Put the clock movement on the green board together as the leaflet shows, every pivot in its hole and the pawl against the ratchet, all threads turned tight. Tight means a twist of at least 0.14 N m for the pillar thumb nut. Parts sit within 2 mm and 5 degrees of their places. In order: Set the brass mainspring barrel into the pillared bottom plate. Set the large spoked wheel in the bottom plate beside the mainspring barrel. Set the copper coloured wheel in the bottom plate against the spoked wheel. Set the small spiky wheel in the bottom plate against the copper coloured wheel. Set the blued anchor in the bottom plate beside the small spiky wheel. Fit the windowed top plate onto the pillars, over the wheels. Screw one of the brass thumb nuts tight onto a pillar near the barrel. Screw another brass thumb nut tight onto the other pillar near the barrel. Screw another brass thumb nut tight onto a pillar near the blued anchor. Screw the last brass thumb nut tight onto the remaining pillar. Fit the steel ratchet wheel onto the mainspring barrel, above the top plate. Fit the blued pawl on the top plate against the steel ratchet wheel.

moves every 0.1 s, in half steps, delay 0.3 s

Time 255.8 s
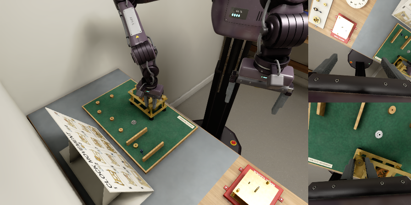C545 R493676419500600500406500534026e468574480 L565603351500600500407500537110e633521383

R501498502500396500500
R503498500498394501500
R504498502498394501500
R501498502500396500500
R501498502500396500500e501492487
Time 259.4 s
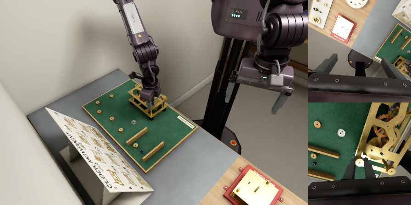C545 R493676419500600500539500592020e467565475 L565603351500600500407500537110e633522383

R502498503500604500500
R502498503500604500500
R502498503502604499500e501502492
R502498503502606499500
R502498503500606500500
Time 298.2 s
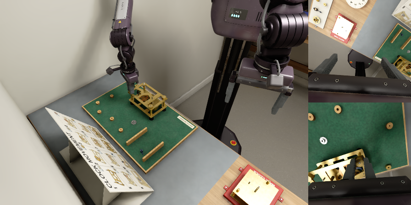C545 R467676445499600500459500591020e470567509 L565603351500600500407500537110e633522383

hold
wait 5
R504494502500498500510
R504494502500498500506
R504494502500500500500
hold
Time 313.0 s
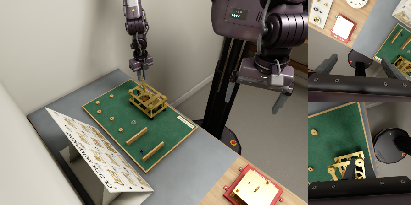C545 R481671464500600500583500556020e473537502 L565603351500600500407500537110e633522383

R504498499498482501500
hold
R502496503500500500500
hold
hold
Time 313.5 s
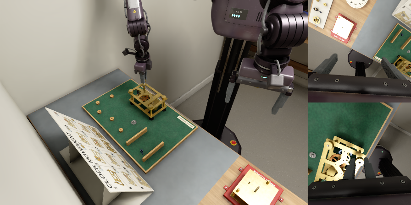C545 R483671461500600500526500596020e472538499 L565603351500600500407500537110e633522383

hold
R503502500
R504506502
R502508503
R502508503
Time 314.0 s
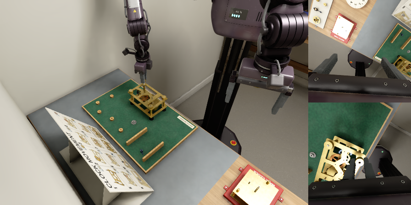C545 R483671461500600500526500596020e472537499 L565603351500600500407500537110e633522383

R504510502
R503510500
R503508500
R504508502
R502506503
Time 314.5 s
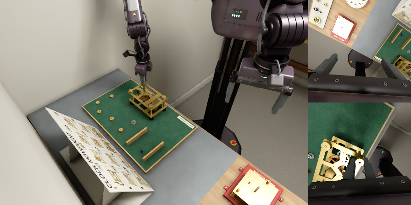C545 R483674461500600500526500596020e471541500 L565603351500600500407500537110e633522383

R504498502
R501498502
hold
hold
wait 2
R501498502501544502500
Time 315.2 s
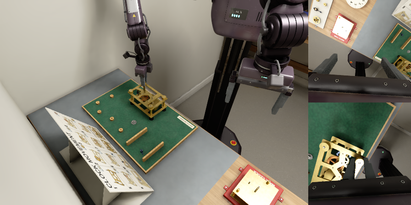C545 R484675461500600500526500596020e471543501 L565603351500600500407500537110e633522383

R501498502501590502500
R502498503498604501500
R502498503498604501500
R502498503500604500500
R502498503500604500500
R502498503498606501500
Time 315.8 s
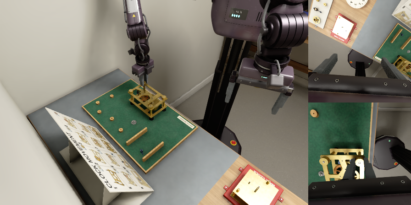C545 R483675461500600500572500569020e471545503 L565603351500600500407500537110e633522383

R502498503498606501500
R504498502500604500500
R504498502500604500500
R504498502500606500500
R505498504500600500500
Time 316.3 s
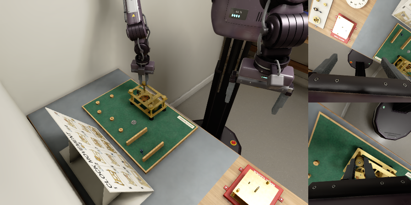C545 R483676461500600500597500475020e471547507 L565603351500600500407500537110e633522383

R505496504500574500500
R504496502500548500500
R504496502500538500500
R504496502500534500500
R504496502500534500500
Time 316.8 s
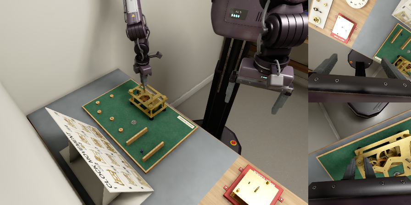C545 R483676461500600500540500408020e471549509 L565603351500600500407500537110e633522383

R504496502500540500500
R506496501500564500500
R506496501500590500500
R506496501498602501500
R506496501498604501500
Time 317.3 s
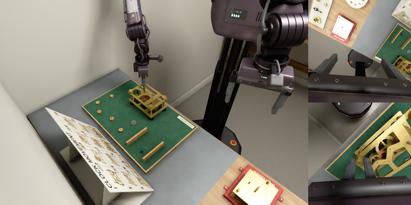C545 R483676461500600500505500400020e471549509 L565603351500600500407500537110e633522383

R506496501497604500500
R506496501497606500500
R504496499500606500500
R503496500500604500500
R503496500498604501500
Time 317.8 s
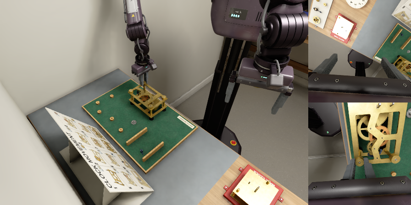C545 R483676461499600500422500437020e472550510 L565603351500600500407500537110e633522383

R503496500498606501500
R503496500498606501500
R503496500498604501500
R503496500498604501500
R503496500498598501500
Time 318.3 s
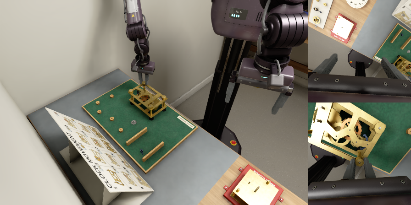C545 R483676461500600501406500533020e472552511 L565603351500600500407500537110e633522383

R501496502498560501500
R501496502500520500500
R501496502500504500500
hold
R501498502
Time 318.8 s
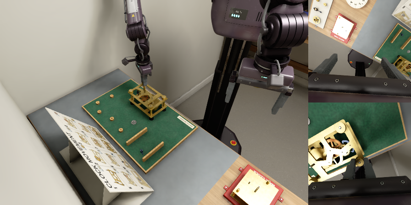C545 R484676461500600500464499593020e472552512 L565603351500600500407500537110e633522383

hold
hold
hold
R501498502500500500510
R501498502500500500506
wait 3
R504498502
R506498501500496500500
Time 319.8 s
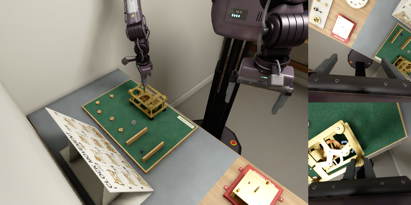C545 R484676461500600501466500594020e472552512 L565603351500600500407500537110e633522383

R504498502500464500500
R503498500500422500500
R503496500500400500500
R501498502500394500500
R502498503500394500500
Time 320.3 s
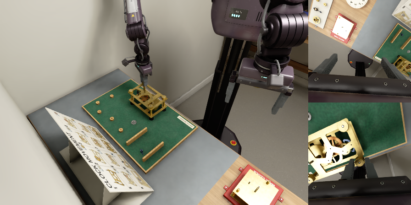C545 R483676461500600501447499585026e472552512 L565603351500600500407500537110e633522383

R503498500500396500500
R503498500500396500500
R502498503500396500500
R501498502500396500500
R503498500500394500500
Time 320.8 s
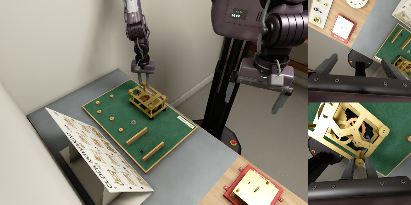C545 R483675461500600500401500511026e472551511 L565603351500600500407500537110e633522383

R504498502500394500500
R504498502501396502500
R504498502501396502500
R503498500500396500500
R501498502500394500500
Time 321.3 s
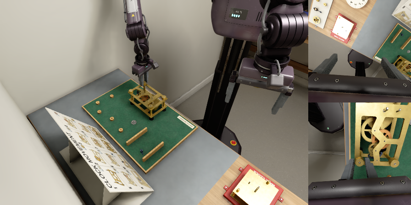C545 R483675461500600500446500416026e472550510 L565603351500600500407500537110e633522383

R501498502500394500500
R503498500500396500500
R504498502500396500500
R503498500500396500500
R502498503500394500500
